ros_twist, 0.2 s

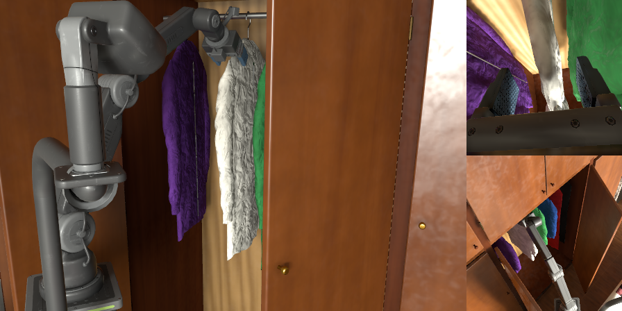R 504 286 1399, 62 56 -55, 67 -74 0, 73. Camera -9 -923 1417, 38 89 -24, 92 -39 0

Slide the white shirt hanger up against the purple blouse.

twist: {linear: {x: 0.062, y: 0.056, z: 0.000}, angular: {x: 0.02, y: -0.04, z: -0.03}}
gripper: {position: 0.073}
